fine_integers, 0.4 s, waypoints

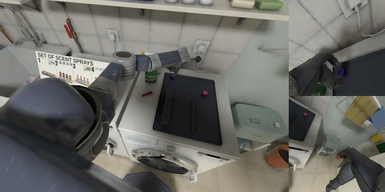R 344 -342 204, 0 0 -100, 100 0 0, 96, tips 15 -12 123, 21 106 124, 4 106 125, -13 107 122, -28 104 102. L 708 300 57, 0 0 -100, -75 -66 0, 42, tips 15 -18 125, 24 -76 125, 6 -75 126, -10 -40 66, -22 -39 60. Base. Head 39 52. Camera 92 47 625, 48 39 -79, 63 -78 0
34403,-34248,20399,-22204,-22194,16,9600,1499,-1207,12306,2110,10566,12424,397,10633,12532,-1252,10669,12162,-2813,10437,10222,70769,29968,5668,28642,-12882,25,4245,1475,-1793,12452,2369,-7555,12497,620,-7522,12566,-993,-4031,6614,-2153,-3902,5956,0,0,0,6809,9060

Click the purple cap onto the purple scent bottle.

34407,-34229,20402,-22204,-22194,26,9600,1492,-1200,12307,2113,10562,12425,393,10631,12533,-1256,10666,12164,-2816,10434,10224,70778,30068,3744,28661,-12884,40,4263,1466,-1803,12452,2367,-7560,12495,622,-7517,12569,-998,-4031,6628,-2131,-3904,5959,-4,10,1,6806,9060
